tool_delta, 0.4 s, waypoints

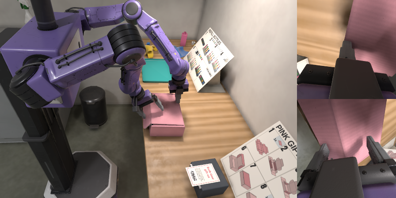R 70 699 696, 57 82 2, 82 -57 4, 94. L 208 693 788, 14 99 1, -99 14 -8, 0. Base. Camera 1632, 5 66 75, 100 -7 0

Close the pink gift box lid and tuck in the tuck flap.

R500466483509500500500 L499500504500500500500 B500500500
